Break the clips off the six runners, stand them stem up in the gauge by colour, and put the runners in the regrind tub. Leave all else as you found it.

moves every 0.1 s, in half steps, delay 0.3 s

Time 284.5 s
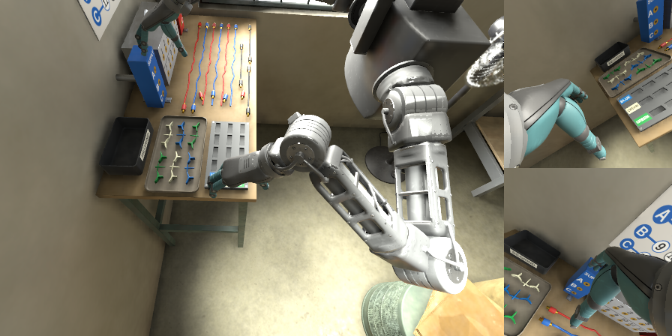C560 R440616414500600500400500501096t515488623i521606624m504606625r487607622e517591486 L500629313500600501600500499096t515512623i521394624m504394625r487393622e593622271

hold
Rm500498500
Ri498500500m500481499r500489501
Ri496500500m500456485r500458494
Ri495500500m502445462r502437467
Rm502459456r503449447
Ri498500500m502482469r502478457
Rr501496479
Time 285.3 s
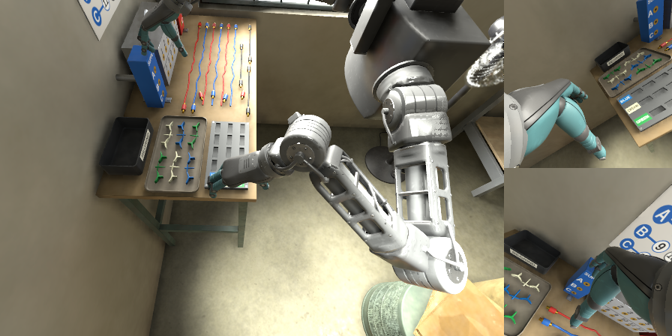C560 R440616414500600500400500501086t515488623i518605624m504572617r487577620e517591486 L500629313500600501600500499096t515512623i521394624m504394625r487393622e593622271

Rm500499494r500499493
Rt500501500i500499500m500500495r500500495
R500492500t500512501i500489501
R500480500t500514501i500488501
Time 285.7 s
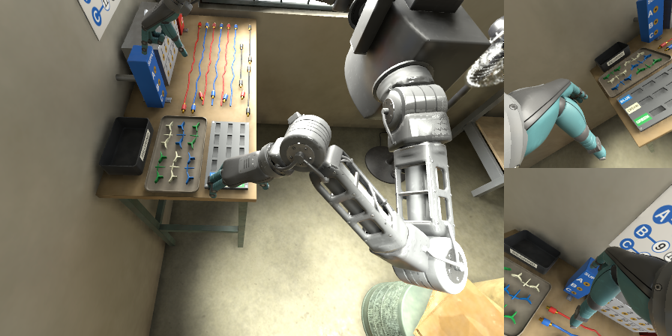C560 R440616414500600500400500501071t515488623i516605624m506543579r490540570e517591486 L500629313500600501600500499096t515512623i521394624m504394625r487393622e593622271

R500474500t500515501i500485501
R500478500t500513500i500486500
R500486500t500513500i500487500
Rt500513500i500488500
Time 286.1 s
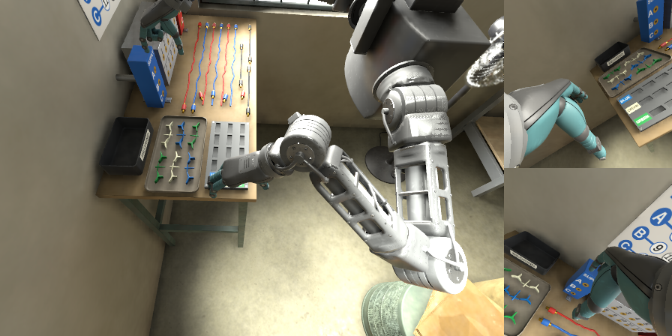C560 R440614414500600500400500501054t515500624i516594625m506544574r490540566e517590486 L500629313500600501600500499096t515512623i521394624m504394625r487393622e593622271

Rt500512500i500488500
Rt500510500i500488500
Rt500509500i500488500
Rt500509500i500490500 B500500502
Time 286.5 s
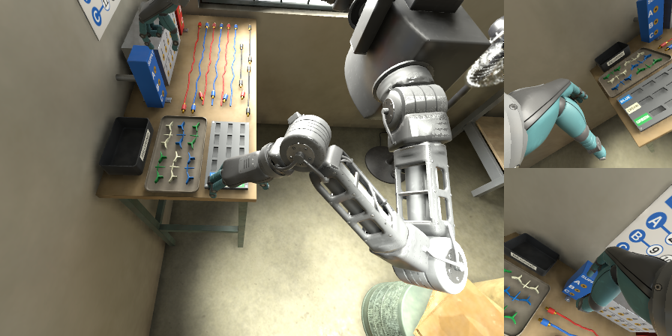C560 R440611414500600500400500501030t515515624i516577625m506544574r490540566e517589485 L500629313500600501600500499096t515512623i521394624m504394625r487393622e593622271

Rt500509500i500495500 B500500510
Rt500504500i500497500 B500500523
B500500537
Rt500503499i500494499r500500499 B500500549
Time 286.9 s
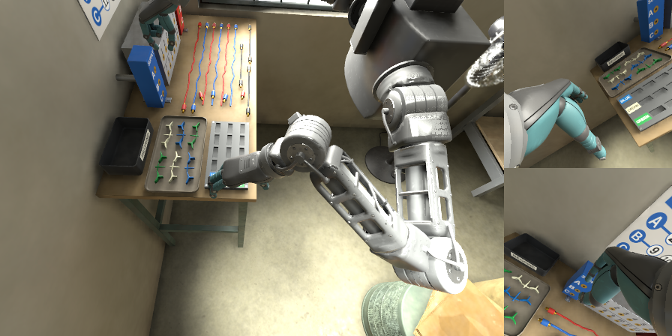C560 R440611414500600500400500500012t515527625i516564626m506543574r490540566e517589485 L500629313500600501600500499096t515512623i521394624m504394625r487393622e594622271

Rt500502500i500499500r501500500 B500500560
Rt500504499i500496499r500500499 B500500568
Rt500501500i500502500r500500501 B500500575
B500500579
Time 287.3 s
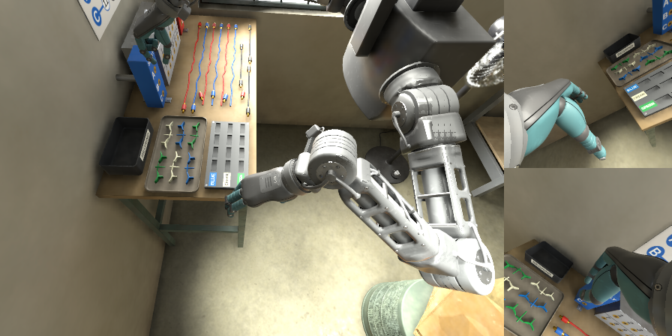C560 R441611395500600500401500489005t515531624i516560625m506543574r490540566e510589476 L512629302500600501599500511096t515512623i521394624m504394625r487393622e607622270

B500500581
Rt500499500 B500500581
B500500578
B500500573
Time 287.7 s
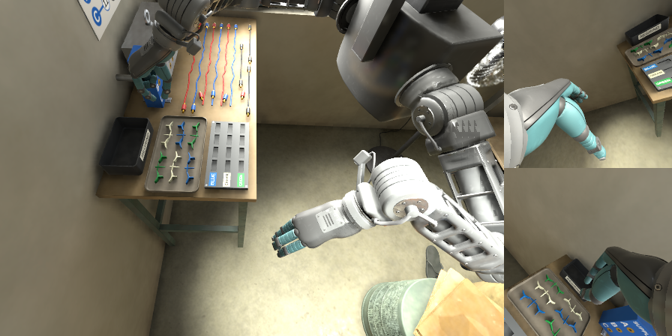C560 R448611360500600500405500468004t515533624i516560625m506544574r490540566e499589455 L537629284499600501595501532096t515512623i521394624m504394625r487393622e636622273

B500500566
B500500557
B500500546
B500500534
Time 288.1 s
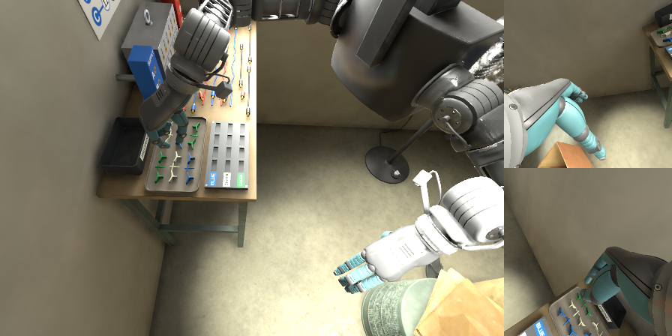C560 R463611327500600500414500448005t515532624i516561625m506544574r490540567e491589430 L567629272499600500586501552096t515512623i521394624m504394625r487393622e665622283

B500500520
hold
hold
hold
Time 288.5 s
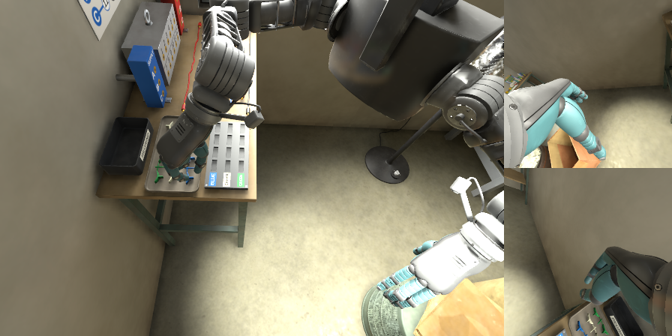C560 R475611309500600500422500438005t515532624i516561625m506544574r490540567e490589412 L585629268499600500578500562096t515512623i521394624m504394625r487393622e684622294

hold
hold
hold
R502502498498500498500
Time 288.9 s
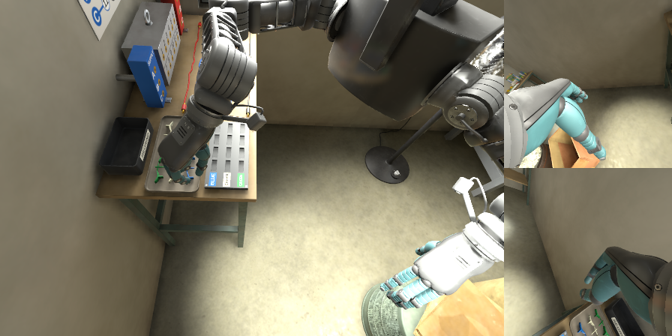C560 R475611309500600500422500438005t515532624i516561625m506544574r490540567e490589413 L585629268499600500578500562096t515512623i521394624m504394625r487393622e684622294

R508504494494500494500
R516506488488502488500e496500508
R524508484484502480500e494498512
R532510480478504474500e492500514
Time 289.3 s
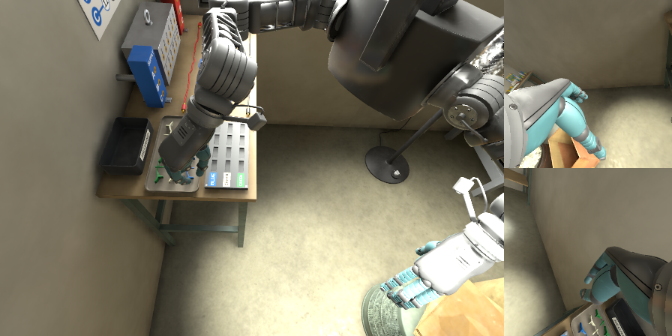C560 R475611309501600499422500438005t515532624i516561625m506544574r490540567e490589413 L585629268499600500578500562096t515512623i521394624m504394625r487393622e684622294

R540512477474504466500e490506516
R548510475471506458500e488506522
R556504475467510448500e486506526
R562498477465514438500e484508532
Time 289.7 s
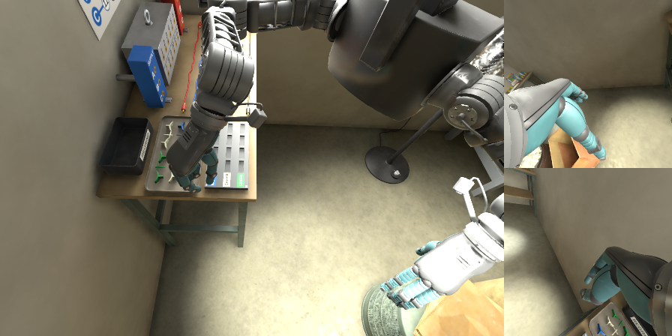C560 R481613305515598486421504439005t515532624i516561625m506544574r490540567e489589415 L585629268499600500578500562096t515512623i521394624m504394625r487393622e684622294

R564492479467518428500e486508530
R564482483467522418500e486508532
R558472487469526408500e486512536
R548460495471530398500e483512542
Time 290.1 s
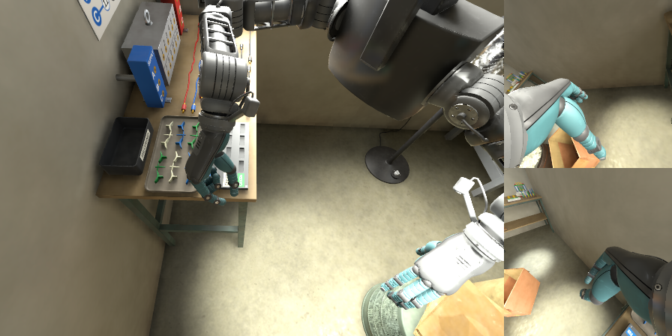C560 R496612298553575460421525443005t515532624i516561625m506544574r490540567e485591421 L585629268499600500578500562096t515512623i521394624m504394625r487393622e684621294

R532454500475534390500e483514546
R514450506479536382500e485510544
R492454510486538376500e487512548
R466458516490542372500e489510546
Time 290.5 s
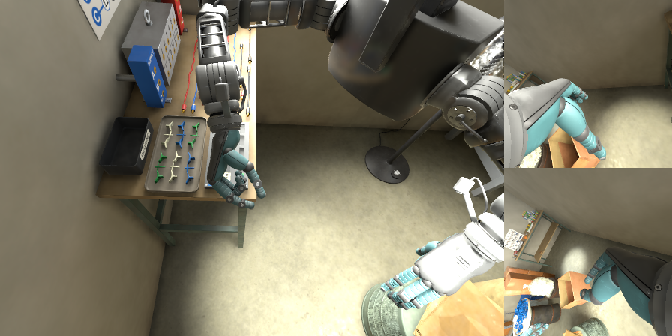C560 R507603295574517435442563449005t515532624i516561625m506544574r490540567e482593429 L585628268499600500578500562096t515512623i521394624m504394625r487393622e684621294

R442470521492544370500e489516552
R422488529492544368500e491516550 Le498498500
R408508537494546368500e493514550
R395534545496548368500e493516548
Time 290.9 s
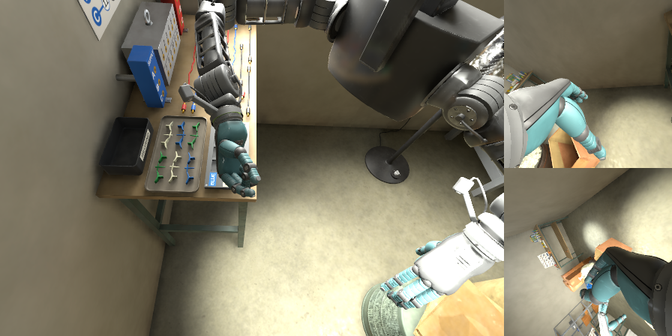C560 R500592298537455419498587451005t515532624i516561625m506544574r490540567e480595439 L585629268499600500578500562096t515512623i521394624m504394625r487393622e684622293

R393552555494550372500
R397570565494552376500e497510546
R405590575493554384500e497504544
R417598583493556392500e499502544
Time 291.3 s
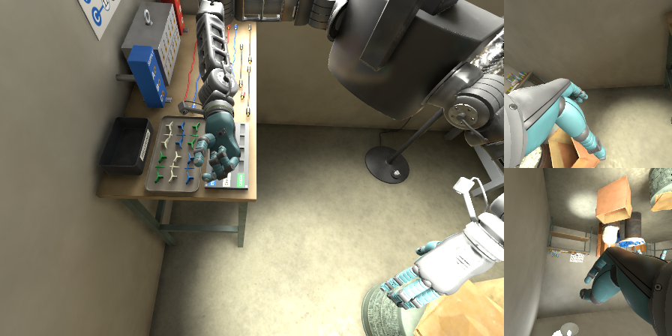C560 R477597307461452422552559438005t515532624i516561625m506544574r490540567e478597449 L585629268499600500578500562096t515512623i521394624m504394625r487393622e684622294

R431606587495558402500e502510538
R447604591495556410500e502506536 Le500498500
R461604592495554422500e504506530
R473596590497552432500e504506528
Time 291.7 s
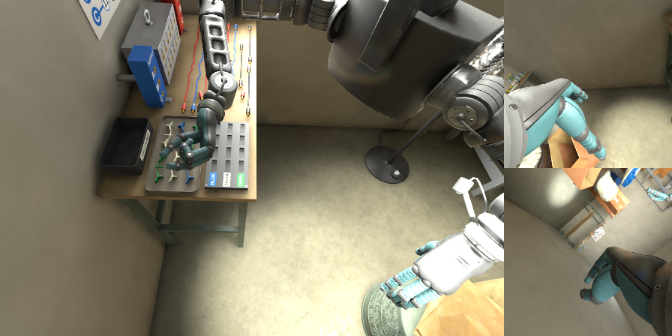C560 R459616322417494445553516417005t515532624i516561625m506544574r490540567e478598456 L585629268499600500578500562096t515512623i521394624m504394625r487393622e684622294

R485586582499548442500e504504522
R493574574499544452500e502502520
R499560564500538462500e502498518
R501546552500530472500e502500516
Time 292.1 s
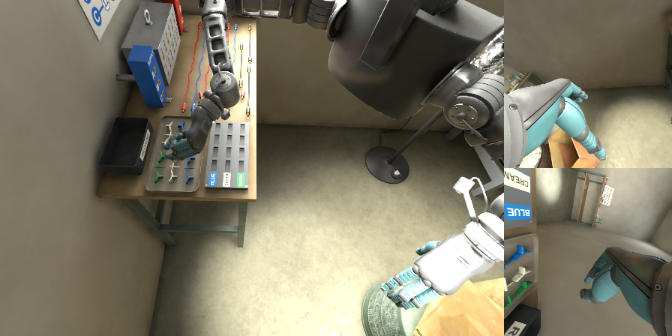C560 R451638342411540479520492402005t515532624i516561625m506544574r490540567e479600463 L585629268499600500578500562096t515512623i521394624m504394625r487393622e684622294

R504528536500522480500
R504522522500512488500
R502508510500506494500
hold
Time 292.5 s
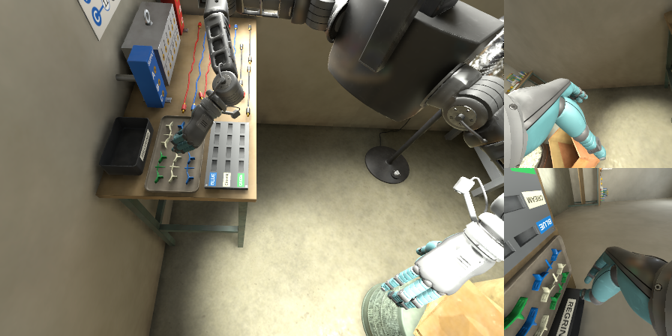C560 R452650356421561499493490401005t515532624i516561625m506544574r490540567e480600467 L585628268499600500578500562096t515512623i521394624m504394625r487393622e684622293

hold
hold
hold
R496516500
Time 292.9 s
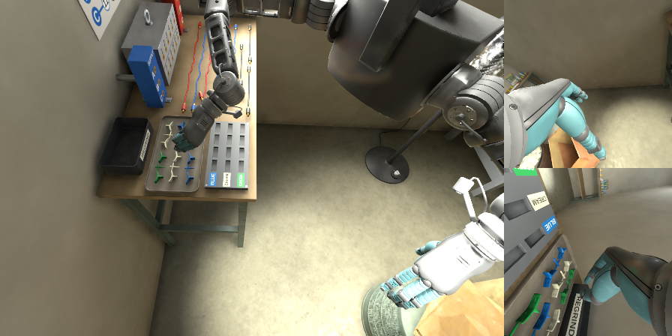C560 R452652358424564502489490401005t515532624i516561625m506544574r490540567e480601468 L585629268499600500578500562096t515512623i521394624m504394625r487393622e684622293

R494532500502500500500
R492546500
R492550500502500502500
R494544500
R494532500
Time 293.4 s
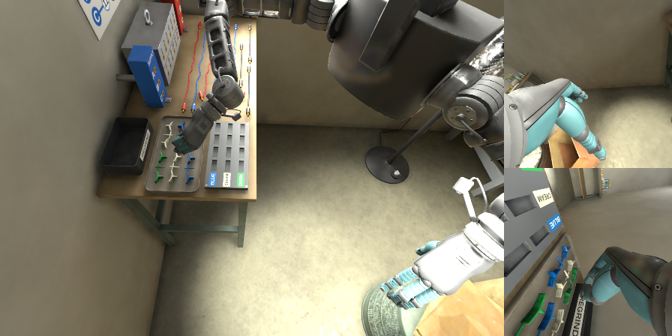C560 R451656358424564503489491401005t515532624i516561625m506544574r490540567e480602468 L585629268499600500578500562096t515512623i521394624m504394625r487393622e684622293

R496516500
hold
R500502500
hold
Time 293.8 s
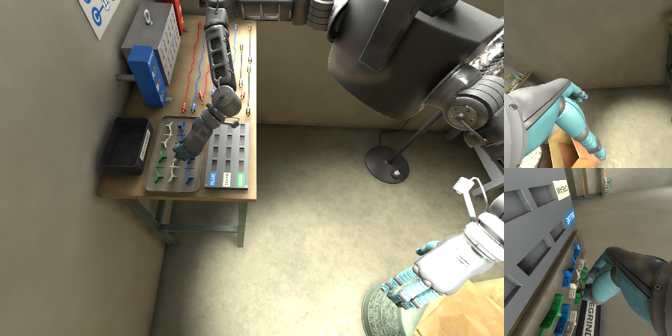C560 R450664358423564503489491401005t515532624i516561625m506544574r490540567e480606466 L585629268499600500578500562096t515512623i521394624m504394625r487393622e684622293

hold
hold
R500514502500502500500e500502494
R500526502e500506492
R502530500498502500500e500510492
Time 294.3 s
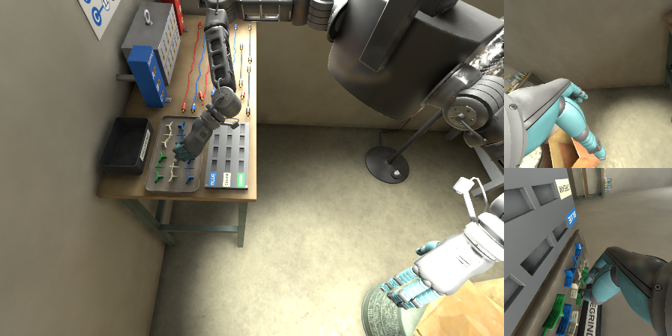C560 R450665358423564503489491401005t515532624i516561625m506544574r490540567e480606466 L585629268499600500578500562096t515512623i521394624m504394625r487393622e684622293

R504526500498502500500
R502514500
hold
hold
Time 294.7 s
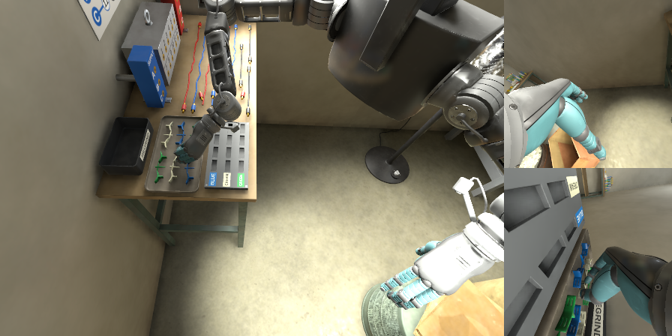C560 R450669358423564504487491401005t515532624i516561625m506544574r490540567e480607465 L585629268499600500578500562096t515512623i521394624m504394625r487393622e684622294

Rt501500501
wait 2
Rt501505500i500497500
Rt501506500
Rt501506500i500497501
Rt501506500i500496501
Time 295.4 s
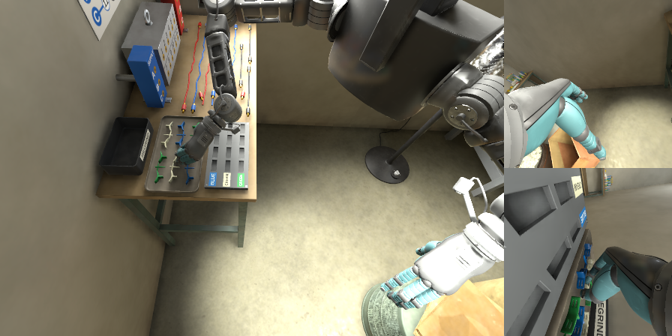C560 R450670358423564504487491401004t514533625i516560625m506544574r490540567e480608464 L585629268499600500578500562096t515512623i521394624m504394625r487393622e684622294

Rt501506500i501495500
Ri501493499
Rt501506498i501494498r500500499
Rm500500497r500500497
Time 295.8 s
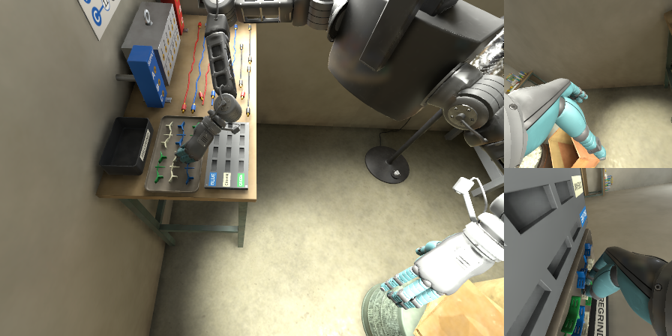C560 R450671358423564504487491401000t514539625i516557626m506544574r490540567e480608464 L585629268499600500578500562096t515512623i521394624m504394625r487393622e684622294

hold
Rm500500497r500500497
Rm500500497r500500497
R498498500500500496500
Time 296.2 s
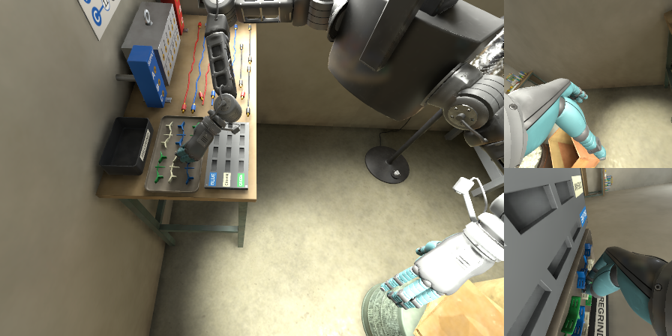C560 R450671358423564504487491401000t515541625i516555626m506544572r490540565e480608464 L585629268499600500578500562096t515512623i521394624m504394625r487393622e684622294

R498492500500500490500
R496486500498500484500
R494482500498500478500
R492484502498500472500
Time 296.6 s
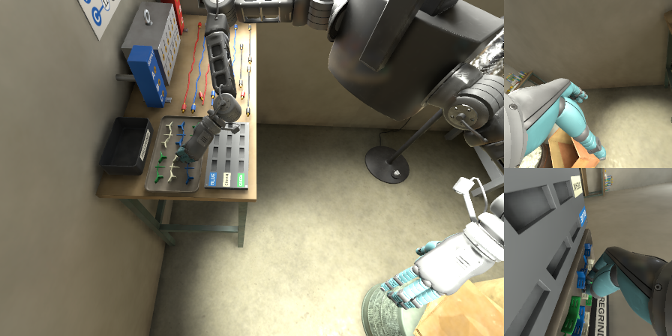C560 R450670358424565504487491401000t515541624i516555626m506544569r490540561e480608465 L585629268499600500578500562096t515512623i521394624m504394625r487393622e684622294

R490488504498500466500
R488490504498500464500
R488492502498500462500
R488492502496500462500
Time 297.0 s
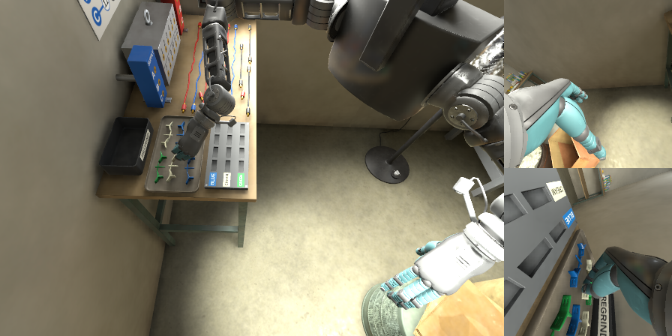C560 R449668359439579503485493401000t515541624i516555626m506544569r490540561e480604468 L585629268499600500578500562096t515512623i521394624m504394625r487393622e684622294

R488492504496500462500
R488494504498500462500
R486494504498500462500
R486494502496500462500
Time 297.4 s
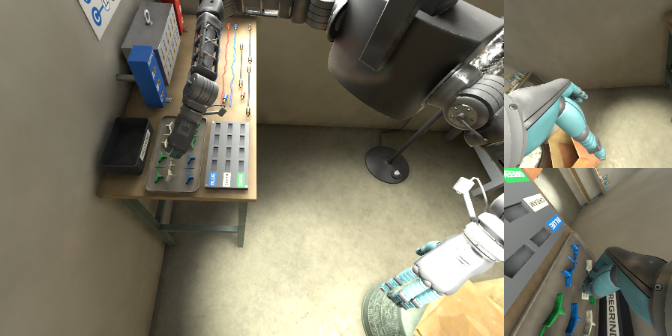C560 R448667359459591502483495402000t515541624i516555626m506544569r490540561e480601469 L585629268499600500578500562096t515512623i521394624m504394625r487393622e684622294

R488494502496502462500e496494488
R488496504498500460500
R488496502498500462500
R488496502498500462500
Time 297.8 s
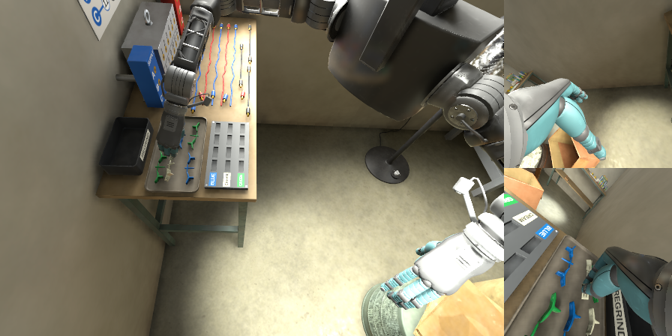C560 R446666360487599500482498402000t515541624i516555626m506544569r490540561e480599468 L585629268499600500578500562096t515512623i521394624m504394625r487393622e684622294

R490498502498500466500t501506498i501494498m500500499r500501499
R492500502498500472500t501505499i500495499
R494504502498500480500
R496508502498500488500i501495498
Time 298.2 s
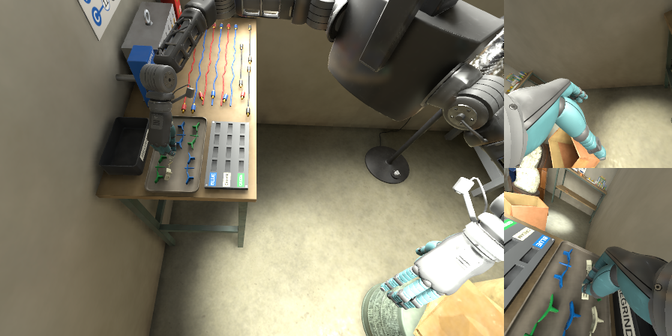C560 R444665360511599500482502402000t515541624i516555626m506544569r490540561e479601465 L585629268499600500578500562096t515512623i521394624m504394625r487393622e684622294

R500512500
R500512500
R498512500
R496508502
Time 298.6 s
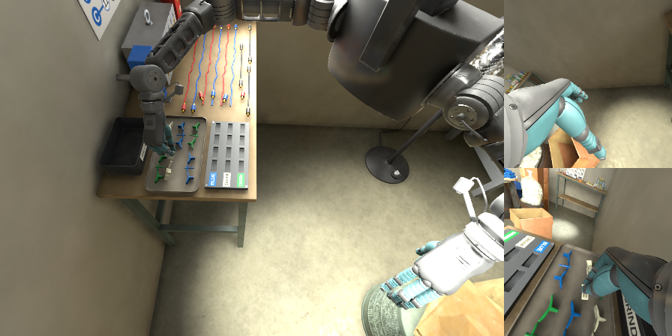C560 R444666361523597498483502402000t515541625i516554626m506544568r490541560e479604462 L585629268499600500578500562096t515512623i521394624m504394625r487393622e684622294

R498506504
R500496506
R500480504t501506497i500494498
R510462506500500498500t501505498i500495499m500500499r500500499
